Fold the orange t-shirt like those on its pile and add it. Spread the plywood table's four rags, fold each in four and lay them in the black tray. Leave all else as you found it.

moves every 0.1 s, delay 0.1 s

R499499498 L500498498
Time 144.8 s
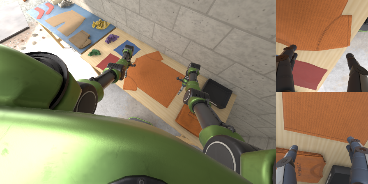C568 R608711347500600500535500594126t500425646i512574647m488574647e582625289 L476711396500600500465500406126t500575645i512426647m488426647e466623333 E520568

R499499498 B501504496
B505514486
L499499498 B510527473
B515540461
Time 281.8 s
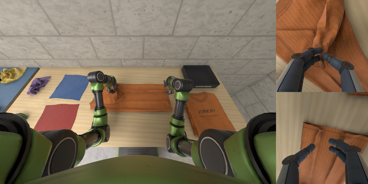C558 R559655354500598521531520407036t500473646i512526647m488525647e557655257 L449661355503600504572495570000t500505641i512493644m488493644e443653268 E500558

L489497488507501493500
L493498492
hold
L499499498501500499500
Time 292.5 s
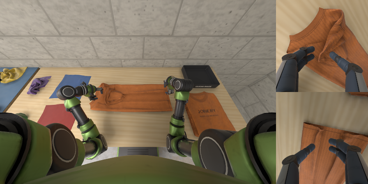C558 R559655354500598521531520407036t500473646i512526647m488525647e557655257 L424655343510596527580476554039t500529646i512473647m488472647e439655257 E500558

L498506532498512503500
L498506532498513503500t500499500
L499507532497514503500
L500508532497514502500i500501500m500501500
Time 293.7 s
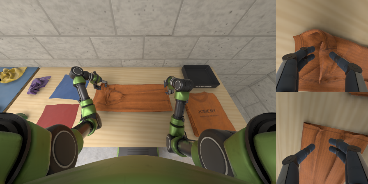C558 R559655354500598521531520407036t500473646i512526647m488525647e558655256 L424667368515598509596483520038t500528646i512473647m488473647e429645284 E500558

L502514500500501500500
L501507500
L500502500500500500500
hold
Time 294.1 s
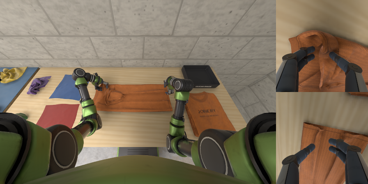C558 R559655354500598521531520407036t500473646i512526647m488525647e557655257 L424672369515598509597484519038t500528646i512473647m488473647e430646284 E500558

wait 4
L501499499
hold
hold
hold
L500499499t500497499i500502499m500503499
Lt500490497i500507498m500508498
L499499499t500482494i500514496m500515496
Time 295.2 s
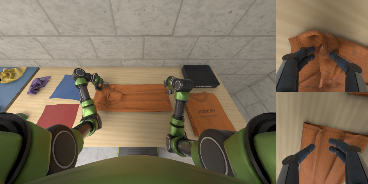C558 R559655354500598521531520407036t500473646i512526647m488525647e558655257 L424672369515598509597484520035t500527645i512474646m488475647e430646284 E500558

Lt500476490i500519494m500519493
L498499499t500480492i500517495m500517494
Lt500487495i500513496m500513496
L498499499t500494499i500508499m500507499
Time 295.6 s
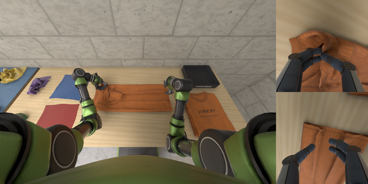C558 R559655354500598521531520407036t500473646i512526647m488525647e558655257 L423672369515598509597484520000t500504637i512491642m488494640e430646284 E500558

Lt500495500
L499500499m500504500
L499500499t500493498i500509497m500505499
hold
L498499499t500491496i500512495m500508497
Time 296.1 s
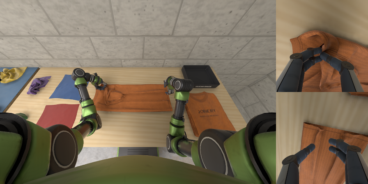C558 R559655354500598521531520407036t500473646i512526647m488525647e558655257 L423672369515598509597484520000t500503639i512491644m488496642e429646284 E500558

Lt500489495i500514495m500509497
L498499499i500514494m500509496
Lt500488494i500515494m500510496
Lt500487493i500516493
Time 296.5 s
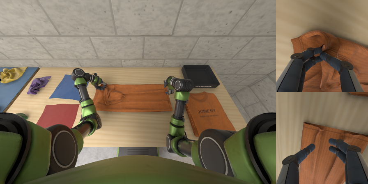C558 R559655354500598521531520407036t500473646i512526647m488525647e558655257 L422672369515598509597484520000t500503640i512492645m488497643e429645284 E500558

hold
Lm500510495
Lt500487493
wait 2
L498498499501499499500
L496496497502497499500
L493494495504494498500
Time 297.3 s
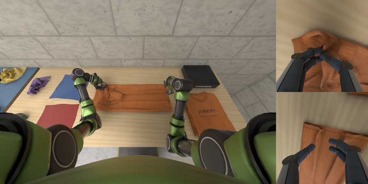C558 R559655354500598521531520407036t500473646i512526647m488525647e557655257 L422672369515598510596483521000t500502640i512492645m488498643e429646284 E500558

L491493493505492497500
L489494492506490497500
L487497490506490496500
L487499490505490496500i500516492
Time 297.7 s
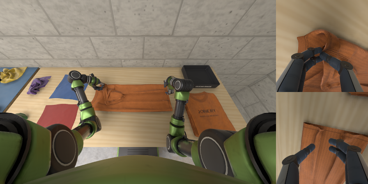C558 R559655354500598521531520407036t500473646i512526647m488525647e558655257 L419670367517597516594479527000t500502640i512492645m488498643e429647281 E500558

L487501490505491496500
L490502491504492497500
L492502493503494497500
L495501495
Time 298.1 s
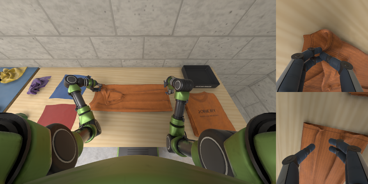C558 R559655354500598521531520407036t500473646i512526647m488525647e558655257 L415671365519596522590474535000t500502640i512492645m488498643e429649275 E500558

L497500497
hold
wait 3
L499500499
L496500498
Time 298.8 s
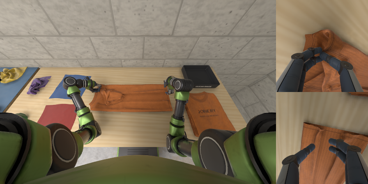C558 R559655354500598521531520407036t500473646i512526647m488525647e558655257 L414671364520595524589472537000t500502640i512492645m488498643e429650274 E500558

L494501498
L494500498
L495500498
hold
